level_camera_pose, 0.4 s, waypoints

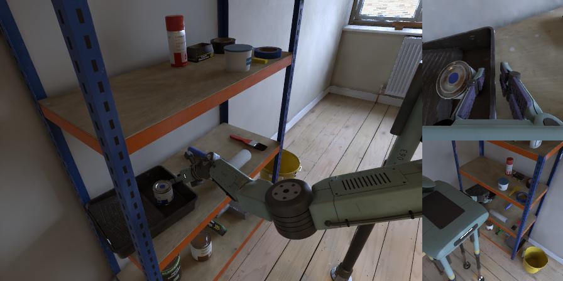R -162 680 762, -63 65 43, 71 26 66, 30. Camera 739, -2 54 84, 100 4 0
R459670440437565543571526566030

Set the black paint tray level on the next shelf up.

R457674441437564543571526566030
